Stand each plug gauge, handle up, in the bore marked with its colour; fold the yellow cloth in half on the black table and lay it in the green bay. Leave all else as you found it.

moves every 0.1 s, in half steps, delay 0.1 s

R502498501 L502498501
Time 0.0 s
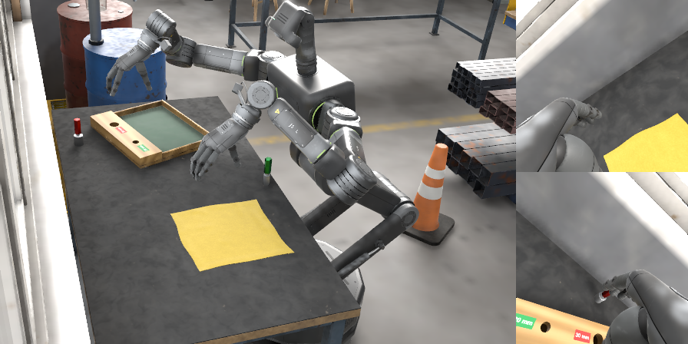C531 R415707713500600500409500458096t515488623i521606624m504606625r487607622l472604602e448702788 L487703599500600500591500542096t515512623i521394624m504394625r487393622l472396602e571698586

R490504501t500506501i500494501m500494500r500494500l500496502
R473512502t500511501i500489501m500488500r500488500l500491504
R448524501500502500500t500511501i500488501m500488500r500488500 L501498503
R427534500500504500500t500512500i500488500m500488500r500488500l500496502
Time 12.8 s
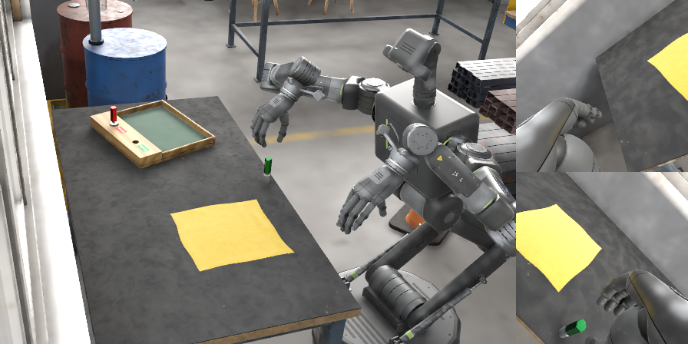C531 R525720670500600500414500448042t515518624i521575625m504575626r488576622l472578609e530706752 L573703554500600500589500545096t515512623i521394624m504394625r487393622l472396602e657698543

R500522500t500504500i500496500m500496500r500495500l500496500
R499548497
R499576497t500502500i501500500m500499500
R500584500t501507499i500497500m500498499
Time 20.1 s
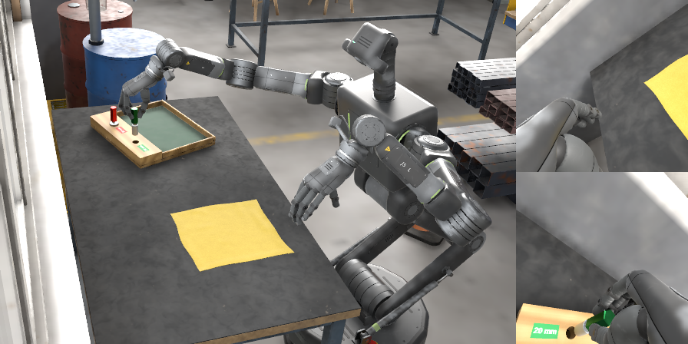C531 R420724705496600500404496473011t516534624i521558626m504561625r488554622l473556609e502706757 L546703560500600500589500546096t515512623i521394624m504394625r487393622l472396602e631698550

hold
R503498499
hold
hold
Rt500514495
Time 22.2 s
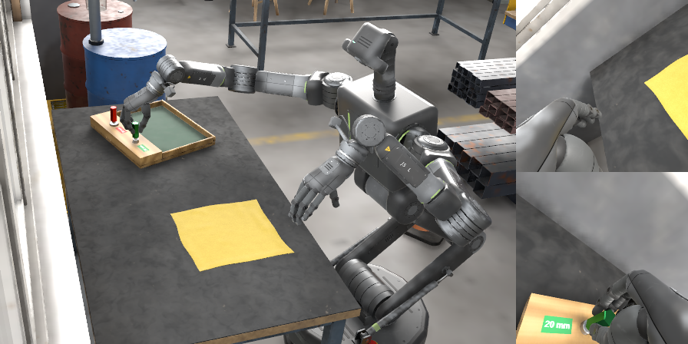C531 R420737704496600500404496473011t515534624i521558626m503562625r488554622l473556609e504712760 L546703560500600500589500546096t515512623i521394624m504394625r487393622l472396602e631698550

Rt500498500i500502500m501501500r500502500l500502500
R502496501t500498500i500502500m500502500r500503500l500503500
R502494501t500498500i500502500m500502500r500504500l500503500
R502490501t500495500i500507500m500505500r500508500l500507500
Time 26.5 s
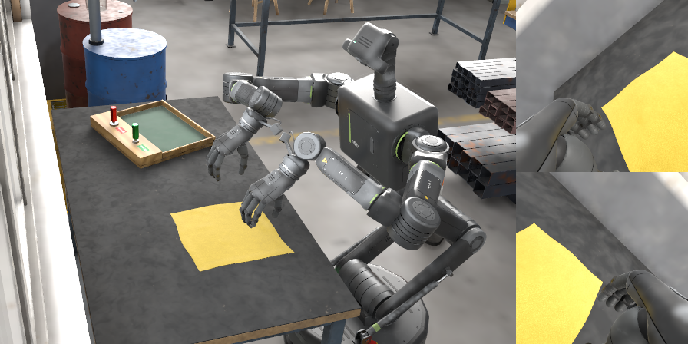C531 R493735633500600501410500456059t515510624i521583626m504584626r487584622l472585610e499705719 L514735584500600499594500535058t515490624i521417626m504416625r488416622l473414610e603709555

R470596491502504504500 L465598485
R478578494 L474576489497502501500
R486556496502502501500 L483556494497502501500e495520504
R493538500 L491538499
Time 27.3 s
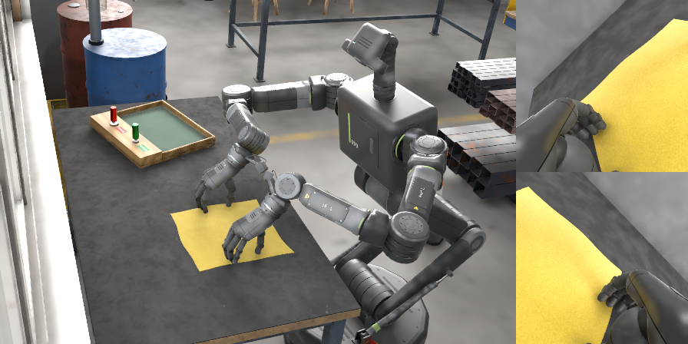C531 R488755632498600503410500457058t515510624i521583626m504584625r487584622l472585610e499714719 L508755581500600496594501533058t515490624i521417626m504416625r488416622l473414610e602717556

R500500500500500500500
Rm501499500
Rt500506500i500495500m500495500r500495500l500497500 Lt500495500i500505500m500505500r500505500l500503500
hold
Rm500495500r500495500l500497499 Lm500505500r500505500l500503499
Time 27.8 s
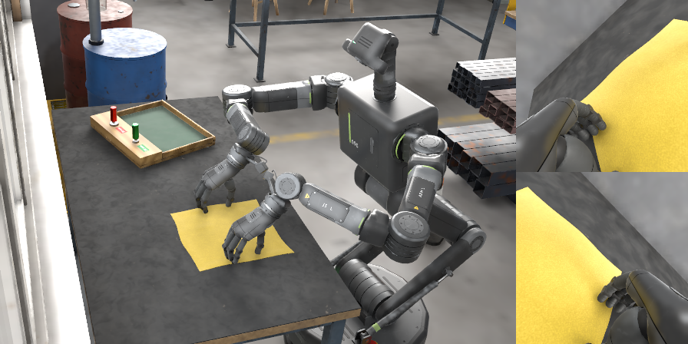C531 R488755631498600503409500457053t514512624i521580626m504580625r488579622l472582610e499714719 L508755581500600496594501533055t515489624i521419626m504420625r488420622l473417610e602717556

Rt501505500i500495500m500495500r500495500l500497499 Lt500495500i500505500m500505500r500505500l500503499
Ri500495500m500495500r500494500l500496500 Li500505500m500505500r500505500l499504500
Rt501505500i500495500m500495500r500494499l500494500 Lt500499500i500505500m500505500r500505500l499505500
Ri500494500m500495500r500494499l500494500 Li500506500m500505500r500505500l500506500
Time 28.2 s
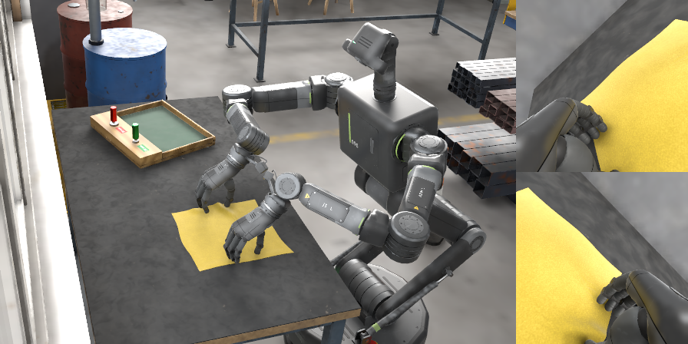C531 R487755631498600503409500457047t515514625i521578626m504575625r488573622l472578609e499714719 L508755581500600496594501533051t515489624i521422626m504425625r488426622l472421609e602717556

R502502504t500505500m500495500r500494500l500495500 Lm500505500r500505500l500505500
Rt500505500i500493500m500495500l500495500 Li500507500m500505500r500505500l500505500
Rt500505500i500492499m500495500r500495500l500495500 Lm500506500r500505500l500505500
Rt500506500i500492499m500495500r500495500l500495500 Li500508499m500506500r500505500l500505500
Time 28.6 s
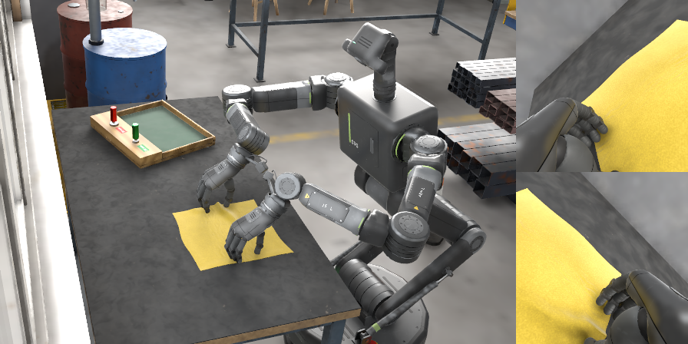C531 R488755631498600503410499457040t515517625i521574626m504569625r488567622l472570609e499714719 L508755581500600496594502533046t515489624i521425626m504431626r488432622l472428609e602717556

Rt500507500i500492499m500495500r500495500l500495500 Li500509499m500506500r500505500l500505500
Rt500507500i500494500m500495500r500495500l500495500 Lm500506500r500505500l500505500
R499502502t500508500i500495500m500494500r500495500l501495500 Li500506500m500506500r500505500l500505500
Rt500503499i500494500m500494500r500495500l501495500 Li500505500m500506499r500505500l500505500
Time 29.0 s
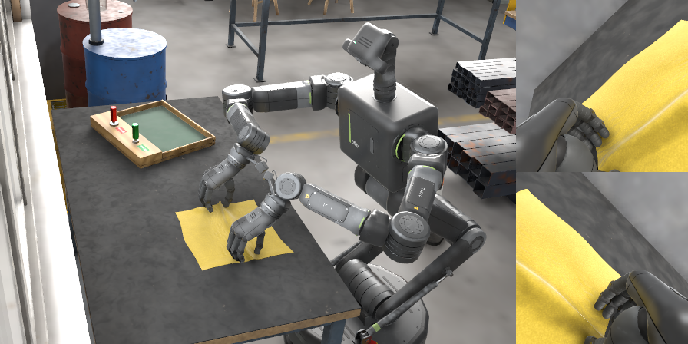C531 R488755632499600503410500457030t515519625i521567626m504562626r488560622l472564609e499714719 L508755581500600496594501533038t515488624i521433626m504437626r488438622l472435609e602717556

Ri500493500m500494500r500495500l500495500 Li500506500m500507499r500505500l500505500
Ri500493499m500494499r500495500l500495500 Li500507499m500506499r500505500l500505500
Rm500494500r500495500l500495500 Li500505499m500505500r500505500l501505500
Ri499497499m500495500r500495500l500495500 Li500502499m500505500r500505500l501505500
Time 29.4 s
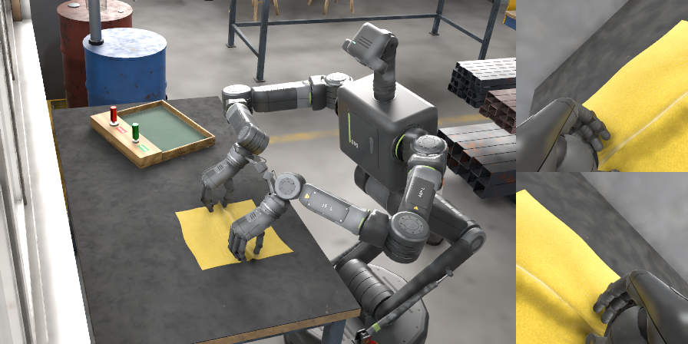C531 R487755631498600503409499458022t515522624i522563626m504554625r487554622l472558609e499714719 L508755581500600496594502533033t515488624i521436626m504445625r488445622l472441609e602717556

Rm500495500r500494500l500495500 Lm500505500r500505500l500505500
Rm500494499r500495500l500495500 Lm500505500r500506500l500505500
Rt500506500i500496499m500499500r500500499l500498500 Lm500505500r500505500l500505500
Rt501513498i500491498m500499499 Lt500489499i500504499m500500499r500499500l500501500
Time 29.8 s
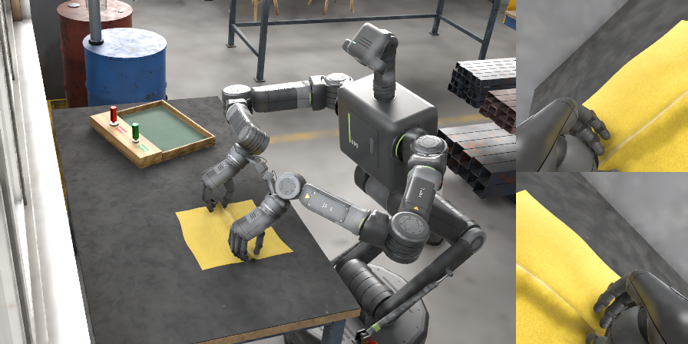C531 R487755631498600503410499457019t515523624i521564626m504548625r487548622l472552609e499714719 L508755581500600496594502533030t515488624i521435626m504451626r488452622l472448609e602717556

Rt502519496i500488497m501497498r500501500l500499500 Lt501482498i500508498m500501498
Rt502517495i499487496m501495498r500499501l500498500 Lt501477497i500512497m500503498r500498500l500499500
Rt501511497i499490497m500495499r500498500l500497500 Lt501482497i499512497m500505499r500501500l500501500
Rr500498500 Lt501488497i499509498m500505499r500503500l500503500
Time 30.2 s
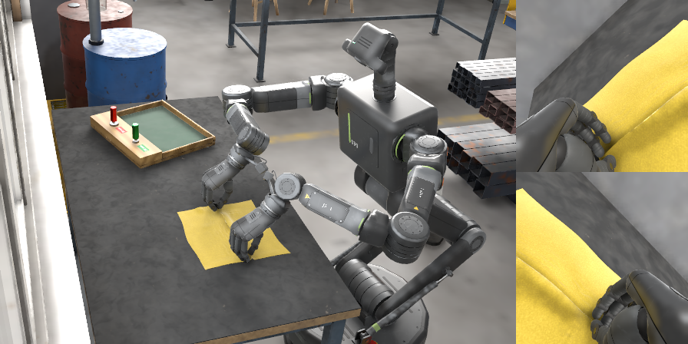C531 R488755632498600503410500457000t517541621i520552623m504545624r487548622l472550609e499714719 L508755581500600496594501533002t516466622i521446623m504453624r488450622l472448609e602717556

Rt500506499i500496499m500496499 Lt501491498i500507499m501505499r500503500l500504500
Ri500495499r500499500 L502498501t501491498i500506499
R502494501t500507498i500494499 L502496501t500490498i500506499
L502496501t500489497i499506498
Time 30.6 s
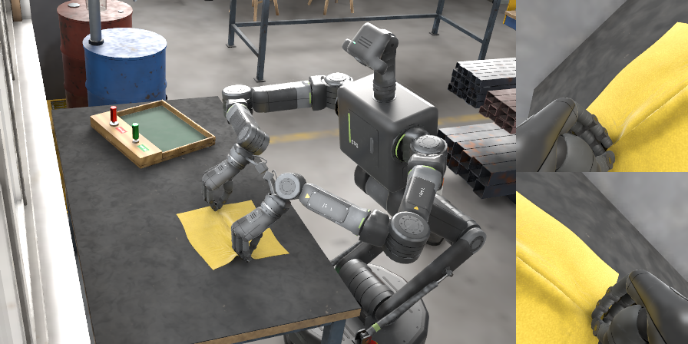C531 R488755632498600504410500457000t516541621i521551624m504543624r487547622l472549609e499714719 L508755581500600496594501533000t516465623i521449624m505454625r488453622l472451609e602717556

Rt500507498i499493498 Li499506498
R501488503 L499488502t500488496i500507498
R501474503t500508497 L499474502
R501462503i500493497 L501462503
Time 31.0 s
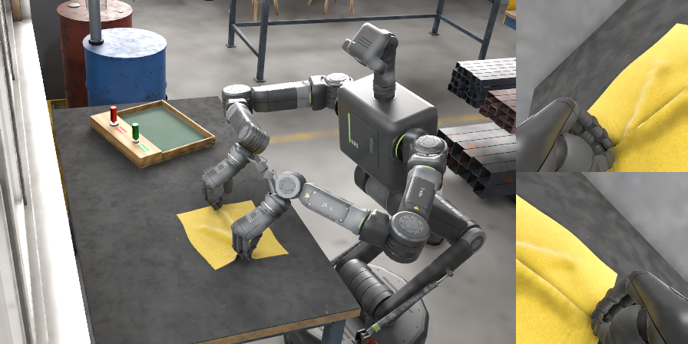C531 R488753632498600504409500457000t516541622i520551625m504543624r487547622l472549609e499713719 L508753581501600496594501533000t516465623i521450624m505454625r488453622l472451609e602716556

R502462501 L503462502
R502472501 L503470502
R501484503
R501494503
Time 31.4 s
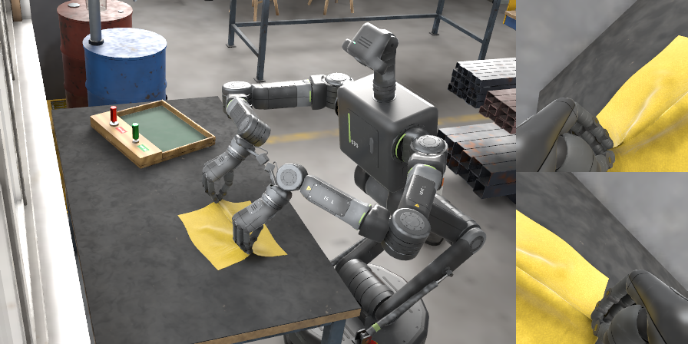C531 R488748632498600503410500457000t516542622i521551625m504543624r487547622l472549609e499710719 L508748581500600496594501533000t516465623i521450624m505454625r488453622l472451609e601714556

hold
L501498503
R497496501 L499494502
R486480496 L486480496
R470460488 L470460488
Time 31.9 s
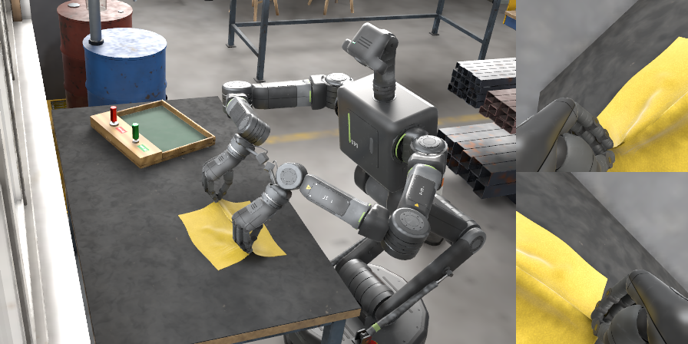C531 R486746631498600504409500458000t516542622i521551625m504543624r487547622l472549609e499710718 L507746580500600496594501533000t516465623i521450624m505454625r488453622l472451609e601714556

R452438482 L451438481
R439424477 L438422478
R431414474e508460465 L430412476e439452530
R431414474 L433412475e438448535
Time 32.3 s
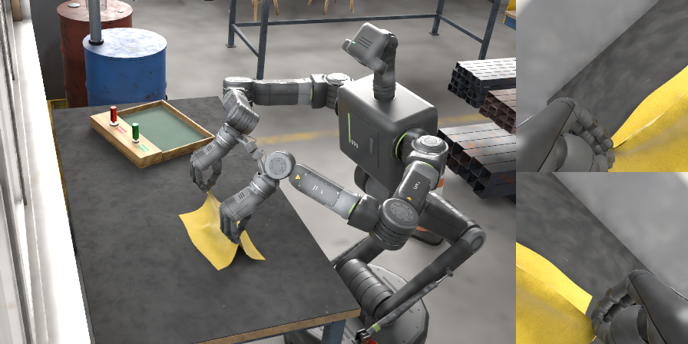C531 R476734627499600504410500457000t516542622i521551625m504543624r487547622l472549609e500702714 L496734576501600497594500533000t516465623i521450624m505454625r488453622l472451609e591707560

R439416477499500502500 L438414475499500502500e442450537
R452426482498500503500 L452428482e454460533
R496474500496500502500 L496474500500500504500
R538522519495500504500 L541522518500500504500
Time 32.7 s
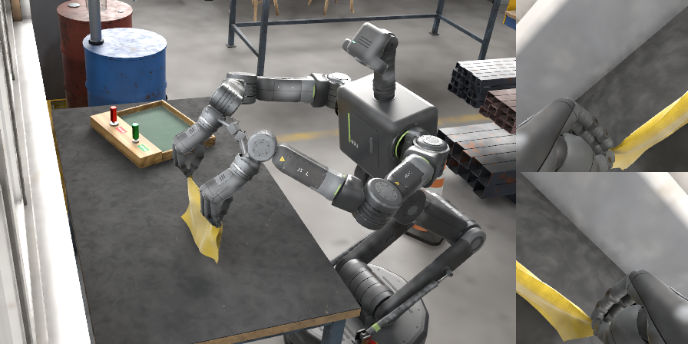C531 R468722624498600502410499457000t516542622i521551625m504543624r487547622l472549609e502696708 L488722573500600497594502533000t516465623i521450624m505454625r488453622l472451609e583699566

R570558531495500504500 L572558528499500506500
R579564532495500504500 L577562531
R578564534496502502500 L577564531501500506500
R576564533496500502500 L577564531502500504500
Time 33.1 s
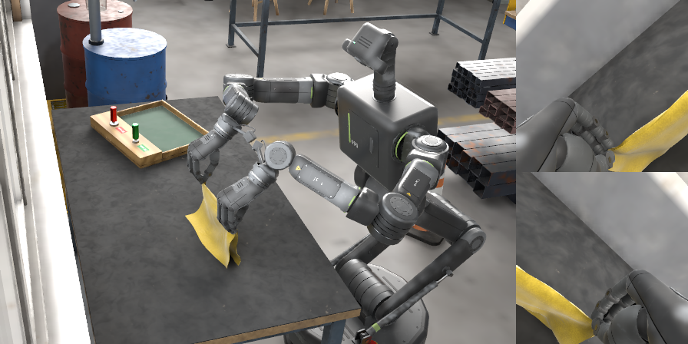C531 R482734629495600499409495458000t516542622i521551625m504543624r487547622l472549609e499703717 L503734578496600496594505533000t516465623i521450624m505454625r488453622l472451609e596708558

R576566533498500503500 L577564531502502504500e570532475
R577564531498500503500 L576562533501502503500
R574562532496500502500 L574562532500500504500
R572558533e502546513 L572560533501500503500
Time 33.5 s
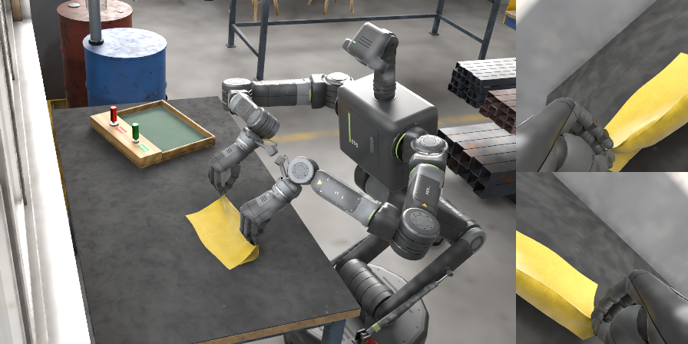C531 R497747635492600497410492458000t516542621i521551625m504543624r487547622l472549609e499710722 L517747584492600497594508533000t516465623i521450624m505454625r488453622l472451609e609714554

R562548529497500501500 L563548527501500503500
R554534524 L554534524
R545520518 L545520518
R541514518m500500499e501498498 L541512518l500499500
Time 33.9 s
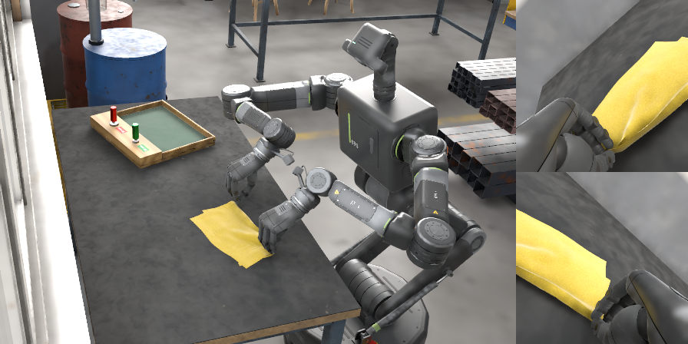C531 R506753639492600496410491458000t516542621i521551625m504543623r487547622l472549609e499716723 L527753588491600497594509532000t516465623i521450624m505454625r488453622l472451609e618718552

R529506513t500501499i500500499m499507501r499507501l499506501e499490497 L529506513t500494498i499499499m499496499r499494501l498494501
R520500510t499488502i500514501m499519503r499516501l498517501 L520500510t499506501i500486501m499485501r499484501l498483501
R515494507t499478503i501521501m498528502r500526501l500524500 L515496507t499515502i500483501m499474502r499476500l500477500
R515488507t499480503i500520501m501519501r500517500l501517499e498480496 L515488507t499516502i500479501m500479501r500482500
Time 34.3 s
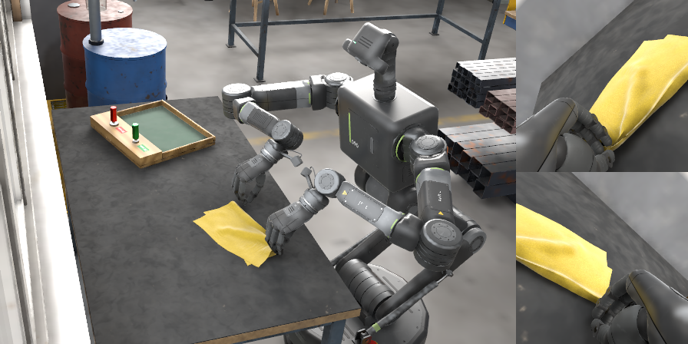C531 R510754640492600496410491458025t515527624i522567626m503566626r487568623l471569610e499715723 L531754590492600497594509532025t515474624i521435625m504435626r486433623l471431610e621718552

R513478506m501513500r501509499l501509499e498464496 L514478508i500487500m501484499r501491499
R512470507501500498500m501506500r501505499l501505499e498460496 L512468507501500498500i500494500m500493499r501495499l501494499
R509460505502500497500l501504500 L509458505502502497500m500497500
R506456506r500502500 L505456503
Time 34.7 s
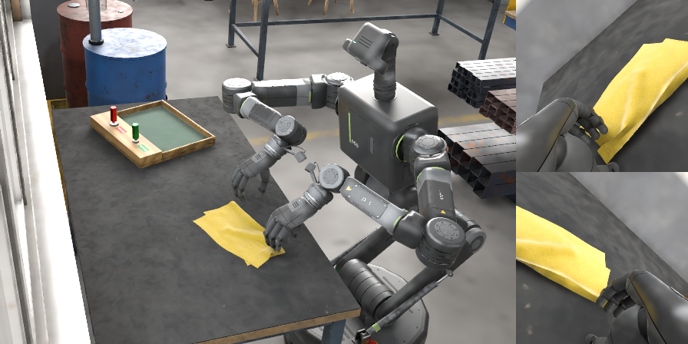C531 R512748641493600497410493458040t515519625i521575626m504574626r488575622l472577609e499709722 L533748590493600498594507532041t515480625i521425625m504425625r487426622l472423609e621716551

R502466504502500497500 L501464503499500497500m500501500r500499500
R501482503501500498500 L501482503499500497500
hold
hold
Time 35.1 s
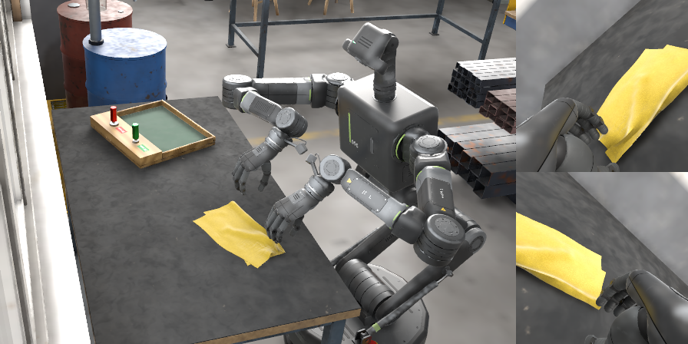C531 R512745641494600498409494458040t515519625i521575626m504574626r487575622l472577609e498706722 L533745590494600498595506532040t515481625i521426625m504426625r487425622l472423609e620714551

R502498501
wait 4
R485504493500494500500t500495500i500504500m500505500r500505500l500504500 L498504503500492500500t500498500i500501500r500503500l500504500e493496500
R469512486500486500500t500491500i500509500m500509500r500509500l500508500 L493512503500484500500t500494499i500503500m500501500
R448520477501478498500l500508500 L489520503500478500500t500497500m500502500r500502500
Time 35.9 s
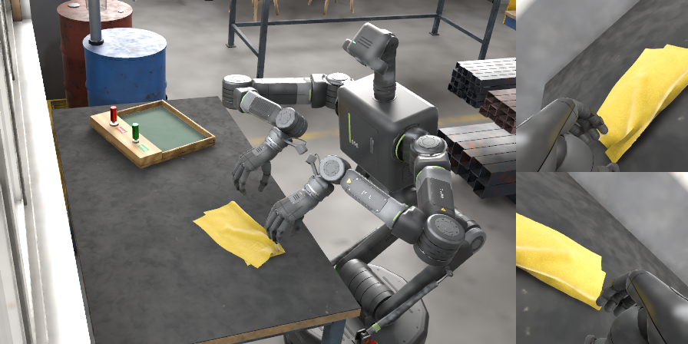C531 R510746640494600498411494455049t515515625i521579626m504579626r487580622l472581610e498707723 L533746591494600498593506536037t515478624i521427625m504426625r487428622l472426609e619714551

R444524477499474497500 L487524502500476500500t500498500m500501500r500501500
R453524481499480497500 L492526502500480500500t500494499i500503499m500502500
R471526489498486499500 L494526501500486500500t500499500i500501500m500500501
R489526495 L499526502500492500500t500502500m500502500
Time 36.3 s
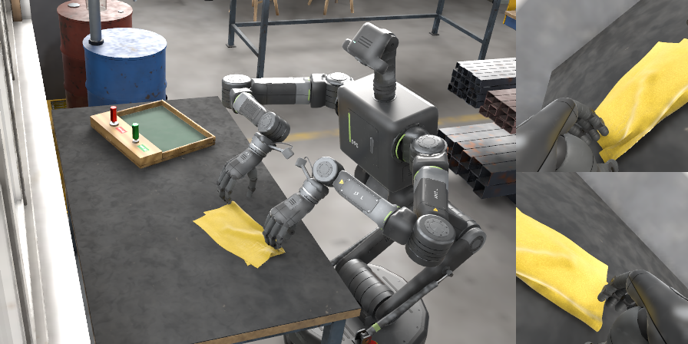C531 R501751636497600497418496443058t515511625i521583626m504583626r487584622l472586609e498709727 L530751591495600497588506548030t515474624i521430625m504428625r487429622l472427609e615716553

R497526501 L502524501
R502518501 L502516501
hold
hold
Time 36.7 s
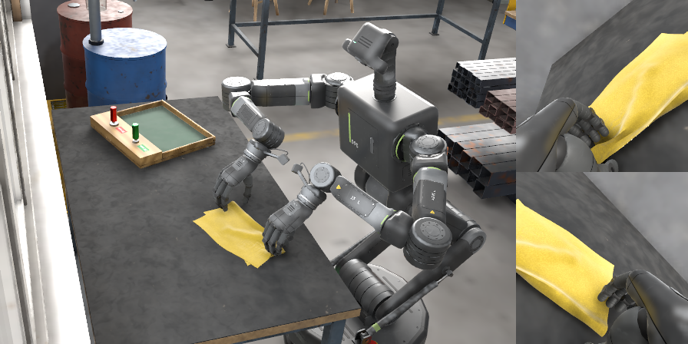C531 R501755636496600497419495442058t515511625i521583626m504583626r487584622l472586609e498711727 L530755590495600497587506550033t515477624i521429625m504429625r487429622l472427609e615718553

L501500503
Rt501507500i500495500m500495500r500495500l500496500 Lt500496500i500505500m500505500r500505500l500505500
hold
Ri500495500m500495500r500495500l500496500 Lt500496500i500505500m500505500r500505500l500505500
Ri500495500m500494500r500495500l500496500 Lt500495500i500505500m500505500r500505500l501505500
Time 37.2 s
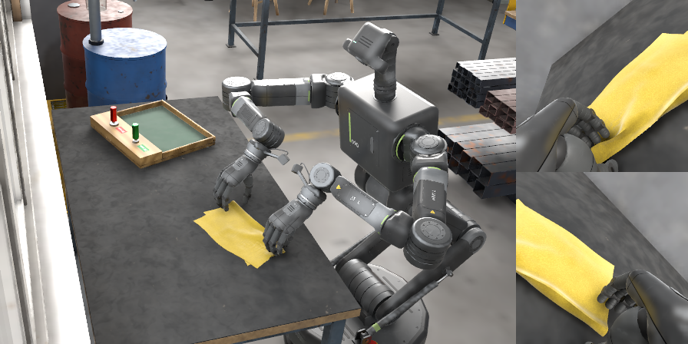C531 R501755636497600497419496442051t515513625i521579626m504578626r487579622l472582610e498711727 L531755591495600497587505549027t515476624i521434625m504434625r487434622l472432609e614718553

Ri500494500m500494500r500495500 Li500505500m500505500r500505500l501505500
Rt501500500i500494500m500494500r500494500l500496500 Lt500494500i500506500m500505500r500505500l500505500
Ri500494500m500494500r500494500l500496500 Lt500493500i500506500m500505500r500505500l500504500
Ri500494500m500494500r500494500l500496500 Lt500492500i500506500m500505500r500505500l500504500
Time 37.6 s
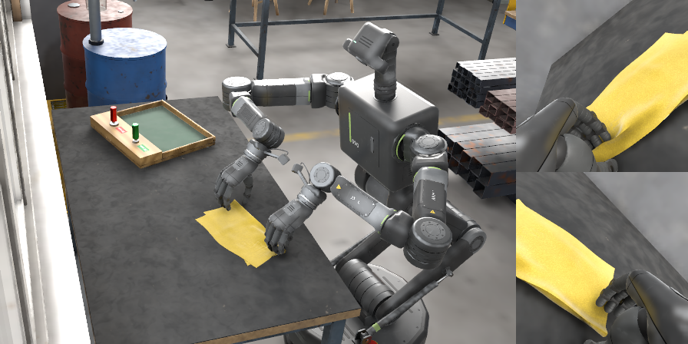C531 R501755636497600497419496442044t515513625i521572626m504572626r487573622l472577610e498711727 L531754591495600498587505549021t515475625i521440626m504439625r487439622l472438609e614718553

Ri500494500m500494500r500494500l500496500 L500502500499500502500t500490499i500506500m500505500r500505500l500504500
Ri500494500m500494500r500494500l500496500 Lt500489499i500506500m500505500r500505500l500504500
Ri500494500m500494500r500494500l500495500 Lt500490499i500506499m500505500r500505500l500505500
Ri500494500m500494500r500494500l500495500 Lt501490499i500507499m500505500r500506500l500505500
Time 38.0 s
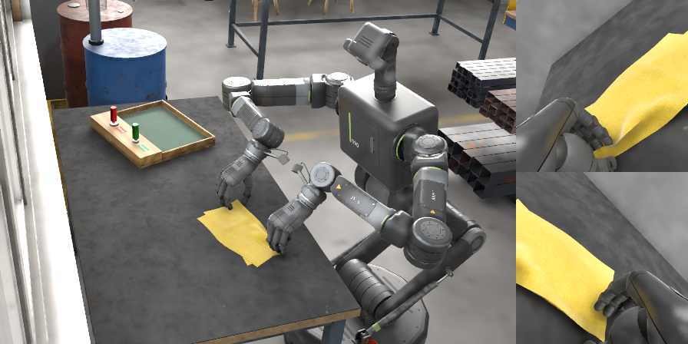C531 R501755636497600497419495442036t515513625i521564626m504564626r487564622l472571610e498711727 L531754591495600498587506549007t514469626i521448626m504446626r487446622l472444609e614718553

Ri500493500m500494500r500494500l500494500 Lt501490499m500505500r500506500l500505500
Rt500501500i500493500m500494500r500494500l501494500 Lt501490499m500506500r500505500l500505500
Ri500493499m500494499r500494500l501494500 Lt500489498l500504500
Ri500493499m500493499r500494500l500494500 Lt501491498i499502500m500502499
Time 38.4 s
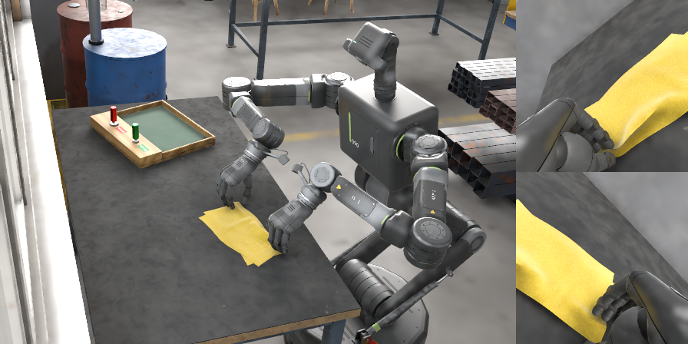C531 R501755635496600497419495442029t515512625i521555626m504557626r487556622l473564610e498711727 L530754591495600497587506549001t515466626i522450626m504451627r487453622l472450609e614718553

Ri500494500m500494500r500494499l500494500 Lt501486496i499505498m500503498
Ri500495500m500495500r500494499l500494500 Lt501481494i499508497m501504497
Ri500495499m500495500r500495500l500494500 Lt502480493i499508497m501505497
Rt500508500i500498500m500499500l500493500 Lt502480494m501506498
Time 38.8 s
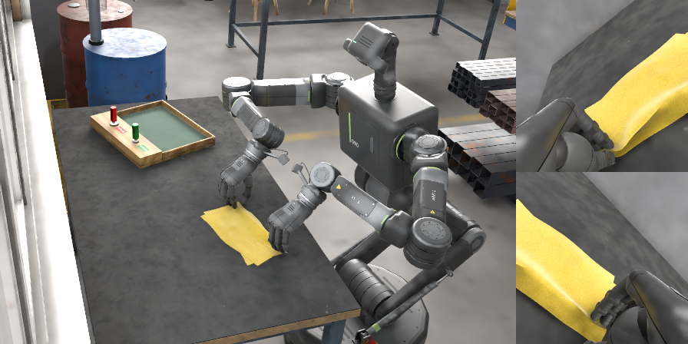C531 R501755635496600497419495442022t515513625i521549625m504551626r487549622l472556610e498711727 L530754591495600497587506549000t515465626i522451625m504450626r487453622l472451609e614718553

Rt501514499i499497499m500498499l500493499
Rt501518498i499495498m501496499
Rt501517497i499493497m501494498
Rt500512498m500495499
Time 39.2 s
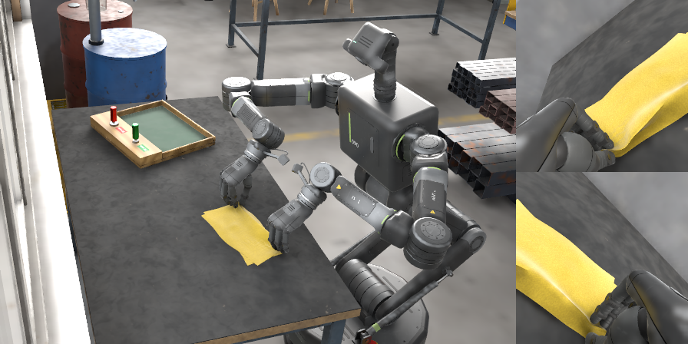C531 R501755635496600497419495442004t516527624i520544624m504547625r487547622l472549609e498711727 L530754591495600497587506549000t515465626i521451625m504451627r487453622l472451609e615718553

Rt500509498
hold
Rt500508498
hold
R497490501 L498494499
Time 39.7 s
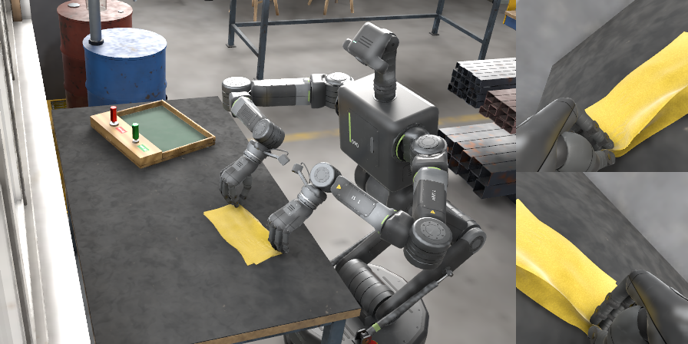C531 R501755636496600497419495442000t516530623i521545624m504545624r487547622l472549609e498711727 L530754591494600497587506549000t515465626i521451625m504451627r487453622l472451609e615718553

R492474497 L493478496
R488462493 L488464493m500506497
R488458493 L488458493
R493468496t501508498 L491468495
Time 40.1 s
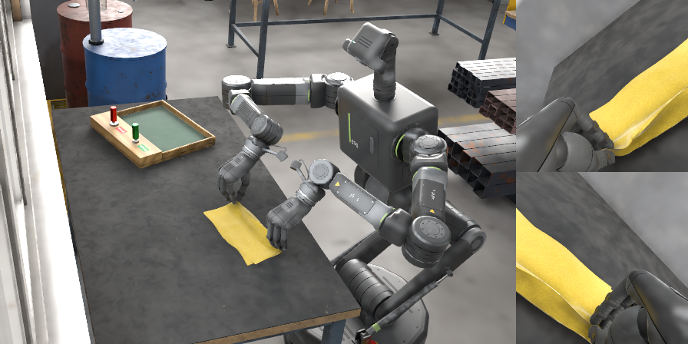C531 R499750634496600497419495442000t515531623i521545624m504544624r487547622l472549609e498709727 L529750589495600497587506549000t515464626i521451625m504451627r487453622l472451609e613716553

R497480498
hold
L501498503
hold
R501496503 L501494503
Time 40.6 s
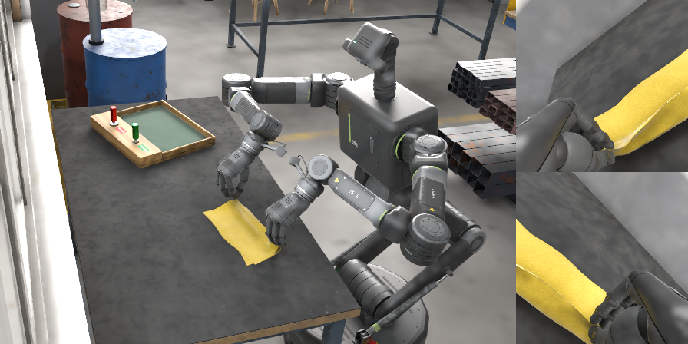C531 R498747634496600497419495442000t515531623i521545624m504544624r487547622l472549609e498707726 L528747589495600497587506549000t515464626i521451625m504451627r487453622l472451609e613715553

R493478503 L492476502
R482456503 L480454502
R469430504 L467428501e460466508
R460414504 L457414501e451456510
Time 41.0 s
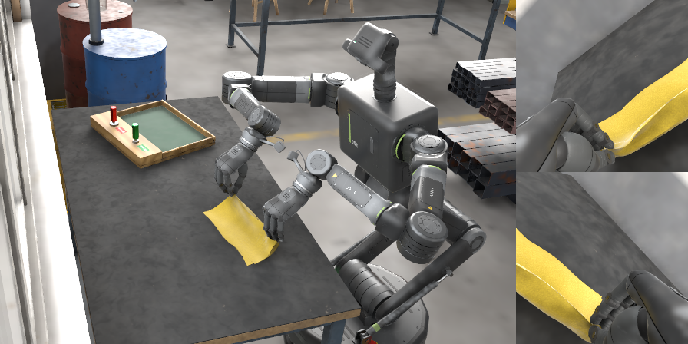C531 R495741634496600497419495442000t515531623i521545624m504544624r487547622l472549609e498704727 L525740589495600497587506549000t515464626i521451625m504451627r487453622l472451609e609712554

R452406506 L448406501
R445410506499502502500 L438408502499502502500
R436420505497504505500 L427416500497504505500
R429430505496506507500 L419428502496506507500
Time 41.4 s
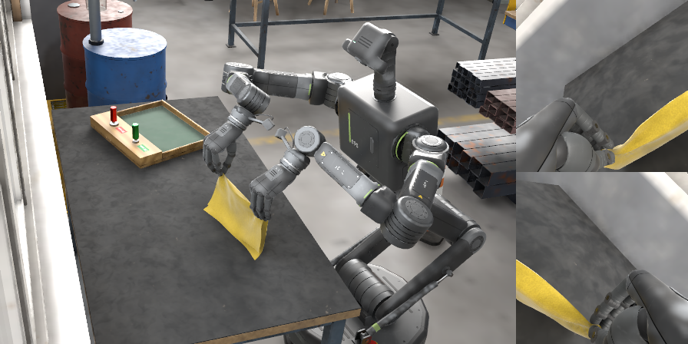C531 R485724634495600496418494443000t515532623i521545624m504544624r487547622l472549609e498696727 L513724588494600497587507548000t515464626i521451625m504451627r487453622l472451609e597704557

R420440507495506509500 L410442501495506509500
R416450507495506509500 L406452500495506509500
R413460507494508510500 L404460499495508509500
R417466505494508510500 L407464499494508510500e445478539
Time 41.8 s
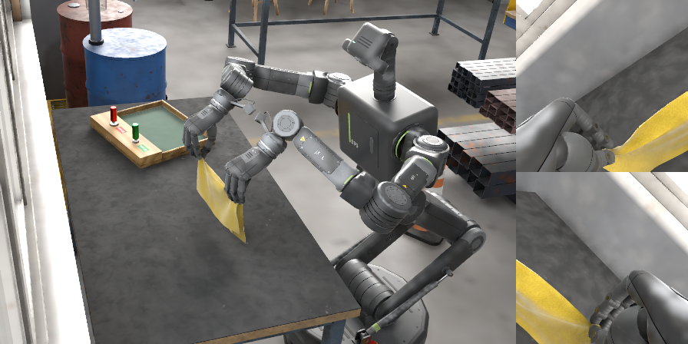C531 R469714635490599494416488447000t515532623i521545624m504544624r487547622l472549609e499692728 L495714588489599494589512544000t515464626i521451625m504451627r487453622l472451609e585700564

R431474505494506510500 L425472500495506509500
R451478503496504507500 L444480499497504508500
R475488503 L472490499499502506500
R492494502499502502500
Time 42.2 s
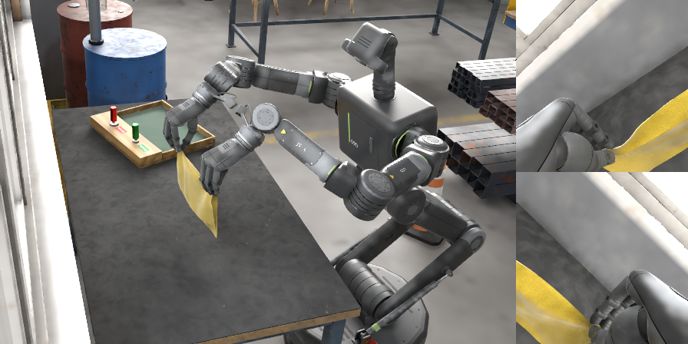C531 R458711636486599491415483450000t515532623i521545624m504544624r487547622l472549609e499691727 L483710588485599493590517541000t515464626i521451625m504451627r487453622l472451609e579697570

R502498501 L502498501499500502500
hold
hold
hold
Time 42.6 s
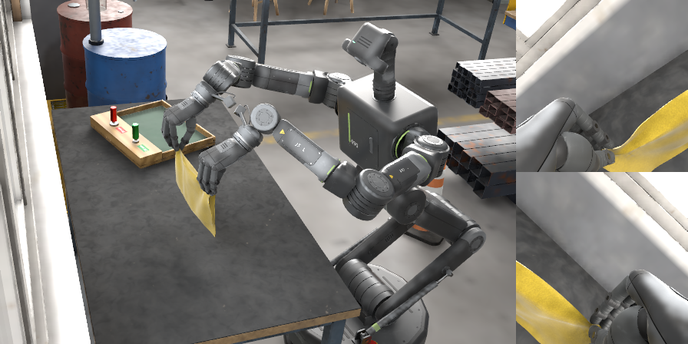C531 R458711636485599491415483450000t515532623i521545624m504544624r487547622l472549609e499691727 L483710588484598493590517541000t515464626i521451625m504451627r487453622l472451609e579697570

hold
hold
hold
B499497501
